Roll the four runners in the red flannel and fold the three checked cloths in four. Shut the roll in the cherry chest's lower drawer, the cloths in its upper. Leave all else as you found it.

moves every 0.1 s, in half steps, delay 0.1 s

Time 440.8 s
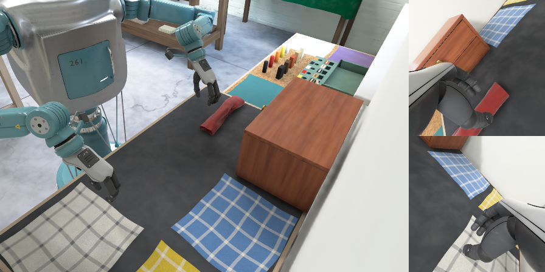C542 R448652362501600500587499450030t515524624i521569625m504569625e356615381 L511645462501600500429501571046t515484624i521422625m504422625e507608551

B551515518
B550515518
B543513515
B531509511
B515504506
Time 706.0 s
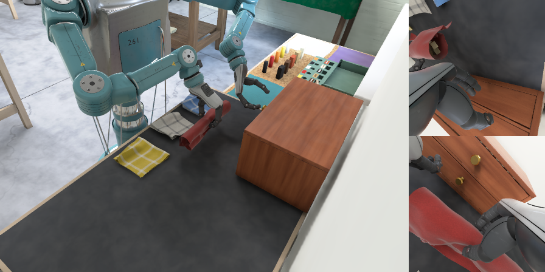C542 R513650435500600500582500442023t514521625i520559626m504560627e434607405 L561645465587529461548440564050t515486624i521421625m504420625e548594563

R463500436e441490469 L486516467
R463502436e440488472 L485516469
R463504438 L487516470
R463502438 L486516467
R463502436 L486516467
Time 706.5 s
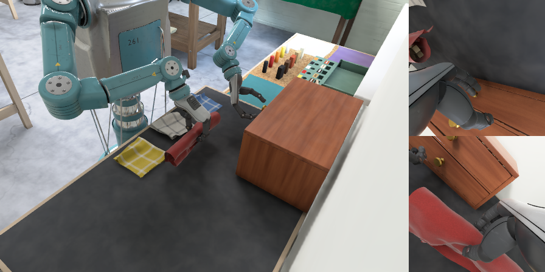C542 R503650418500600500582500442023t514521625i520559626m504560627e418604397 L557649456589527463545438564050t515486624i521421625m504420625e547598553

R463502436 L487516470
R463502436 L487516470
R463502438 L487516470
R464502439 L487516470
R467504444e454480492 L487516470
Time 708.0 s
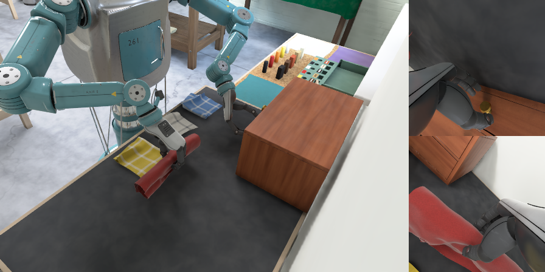C542 R487651391500600500582500442023t514521625i520559626m504560627e395598393 L552656443589527463546438564050t515486624i521421625m504420625e542604539

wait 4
L503502499
L506502496
L511502493
L516500491
L517500489
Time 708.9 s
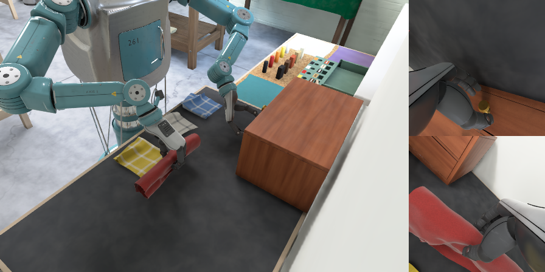C542 R487651391500600500582500442023t514521625i520559626m504560627e395598393 L553656442589527463545438564050t515486624i521421625m504420625e542604538

L515500488
L512500489
L512500491
L512500491
L511500493
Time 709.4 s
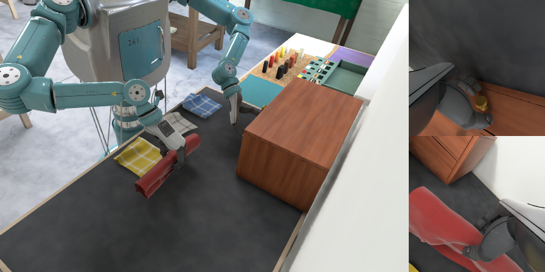C542 R487651391500600500582500442023t514521625i520559626m504560627e395598393 L557656439589527463545438564050t515486624i521421625m504420625e541604537

L508500494
hold
L503500499
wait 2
Lt500494500i500505500m500505500
hold
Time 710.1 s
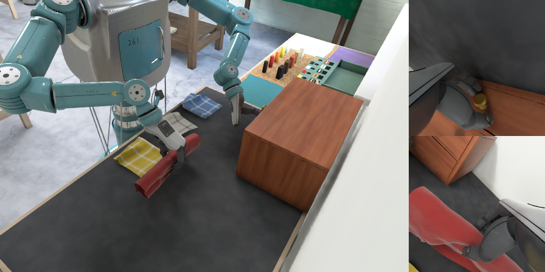C542 R487651391500600500582500442023t514521625i520559626m504560627e395598393 L558656438589527463546438564049t515485624i521421625m504421625e541604536

hold
Lt500496500i500504500m500505500
Lt500496500i500504500
Lt500496500i500504500m500504500
R500500500 Lt500496500i500504500m500504500
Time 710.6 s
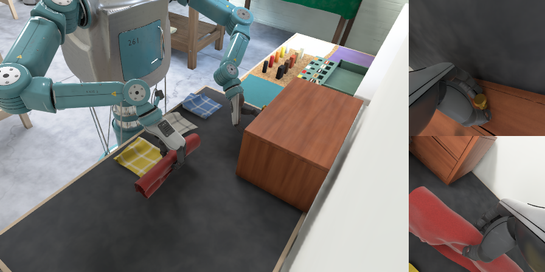C542 R487651391500600500582500442023t514521625i520559626m504560627e395598393 L558656438589527463546438564034t515478624i521429625m504428625e541604536

Lt500496500i500504500m500504500
Lt500496500i500504500m500504500
Lt500495500i500504500m500504500
Lt500495500i500504501m500504501
Lt500495500i500504501m500504501
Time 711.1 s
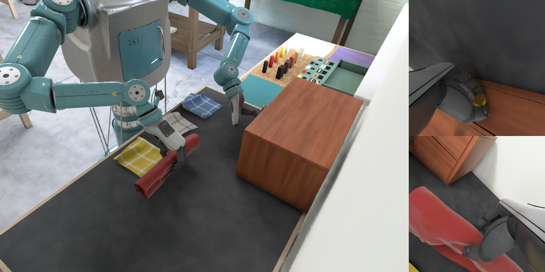C542 R487651391500600500582500442023t514521625i520559626m504560627e395598393 L558656438589527463546438564023t515472625i521435625m504433625e541604536

Lt500501500i500505500m500504500
Li500507500m500505500
Li500503499m500505500
Lm500505500
Lm500505500
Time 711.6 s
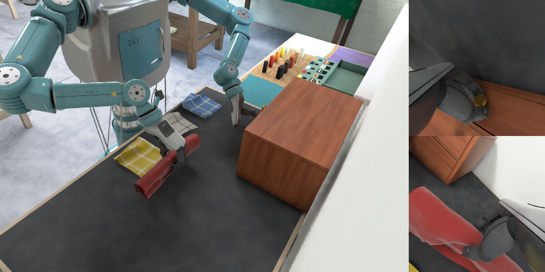C542 R487651391500600500582500442023t514521625i520559626m504560627e395598393 L558657438589527463546438564018t515472625i521439626m504439625e541604536

Lm500505500
Lt500499500m500504501
Lm500504501
Lm500505500
Lt500492498i500505498m500501499
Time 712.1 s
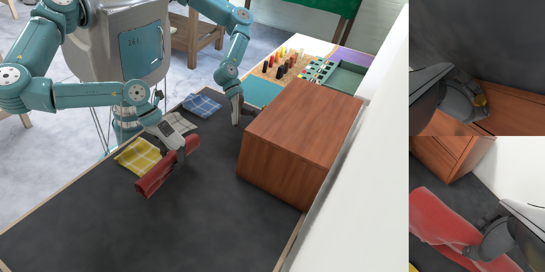C542 R487651391500600500582500442023t514521625i520559626m504560627e395598393 L558657438589527463546438564015t515472625i521438626m505446626e541604536

Lt502480494i499513496m500504497
Lt503470488i499520492m500507495
hold
Lt503479493i499515494m500505498
hold
hold
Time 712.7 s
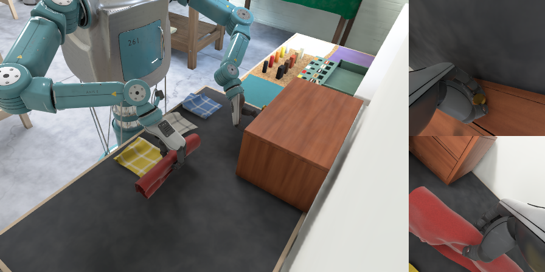C542 R487651391500600500582500442023t514521625i520559626m504560627e395598393 L559657438589527463546438564009t515468624i523441625m504447624e541604536

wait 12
L498498499
Lt504479493i498515494
hold
hold
L496498501
L492498504
L490498505t504477492i498517493m500504499
L490498505t504474490i498519492m500504499
L490498505t505471488i497521491m500505498e502494501
L490498505t505470487i497522490
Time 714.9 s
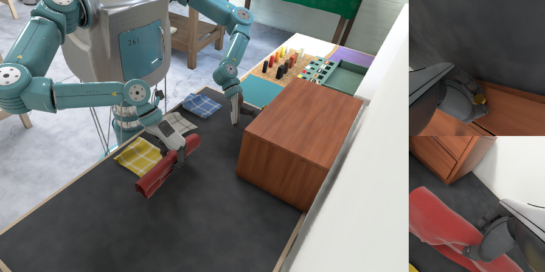C542 R487651391500600500582500442023t514521625i520559626m504560627e395598393 L557656439589527463546438564009t515468624i523441625m504448623e541604536

L490498505m501505498
L489500507i504521491m501502500
L490500505t503473488i504521491m500499502
Li500522490m500497503
Li492522489
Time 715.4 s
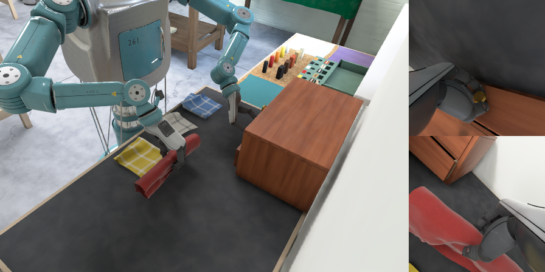C542 R487651391500600500582500442023t514521625i520559626m504560627e395598393 L556656440589526463545438565002t517465623i528442625m505453620e542603537

hold
Li500522490
L492500499t503474489i500521491m500501500
L486502504
L478502509
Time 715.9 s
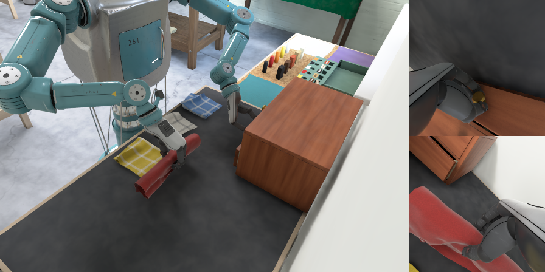C542 R487651391500600500582500442023t514521625i520559626m504560627e395598393 L556656441589526463545438565002t516464623i522440625m505454620e542603537

L469500515
L466500518
L463500521
L461500520
L460500522
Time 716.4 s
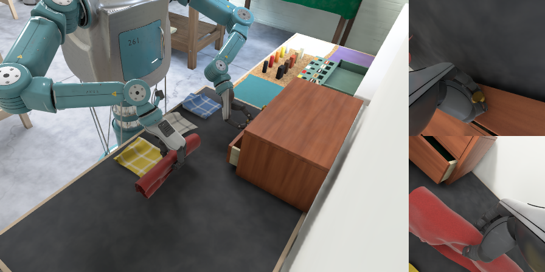C542 R487652391500600500582500442023t514521625i520559626m504560627e395598393 L550656445589526463545438565002t516464623i520440625m505454620e542605540

L460500522
L463500521
L463500521
L462500523
L460500522
